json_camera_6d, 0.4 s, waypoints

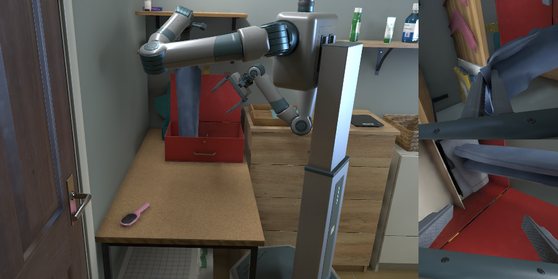R 64 -205 1946, -65 49 58, -56 -82 7, 128. L -107 -479 1813, 1 18 98, -4 98 -18, 12. Base. Camera 1548, 2 -94 -34
{"right": {"position": [0.064, -0.205, 1.946], "rotation": [-0.511, 0.283, -0.812, -0.562, -0.824, 0.066], "gripper": 0.128}, "left": {"position": [-0.107, -0.479, 1.813], "rotation": [0.999, 0.034, -0.013, -0.036, 0.984, -0.177], "gripper": 0.012}, "base": [0.000, 0.000, 0.000]}

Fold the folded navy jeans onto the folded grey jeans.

{"right": {"position": [0.064, -0.205, 1.946], "rotation": [-0.511, 0.283, -0.812, -0.562, -0.824, 0.066], "gripper": 0.128}, "left": {"position": [-0.107, -0.480, 1.815], "rotation": [0.999, 0.034, -0.013, -0.036, 0.984, -0.174], "gripper": 0.003}, "base": [0.000, 0.000, 0.000]}
